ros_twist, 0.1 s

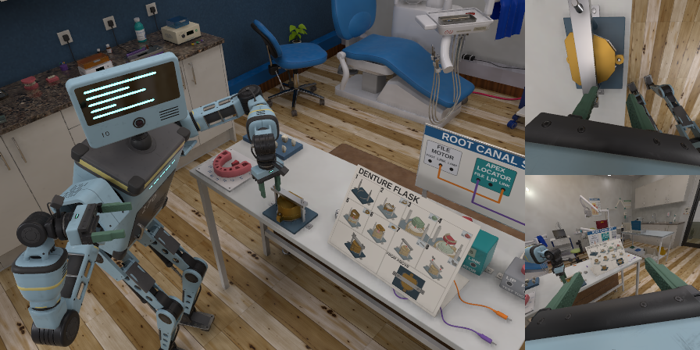R 326 -369 1274, 87 48 -7, 48 -86 13, 110. L 497 165 970, 1 1 -100, -63 -78 -2, 52. Base. Camera 987 -943 1969, -34 72 -61, 93 35 -9

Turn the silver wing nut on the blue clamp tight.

right_twist: {linear: {x: 0.000, y: 0.000, z: 0.000}, angular: {x: 0.00, y: 0.00, z: 0.00}}
right_gripper: {position: 0.110}
left_twist: {linear: {x: -0.066, y: 0.003, z: -0.001}, angular: {x: 0.00, y: -0.01, z: 0.47}}
left_gripper: {position: 0.052}
cmd_vel: {linear: {x: 0.000, y: 0.000}, angular: {z: 0.00}}
